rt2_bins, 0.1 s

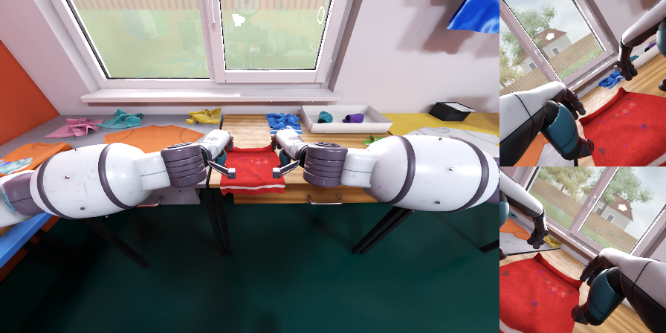R 741 -103 845, 48 9 -88, 86 14 48, 57, tips 22 19 153, 30 96 155, 6 97 155. L 741 87 843, 48 -7 -88, -87 14 -48, 56, tips 22 -19 153, 30 -96 154, 6 -96 154. Base. Head 0 42. Camera 266 0 1220, 74 0 -67, 0 -100 0

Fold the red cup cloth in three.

0 114 128 126 130 117 127 133 128 128 128 128 128 128 128 128 128 114 127 126 125 116 128 134 128 128 128 128 128 128 128 128 128 128 128 128 128 128
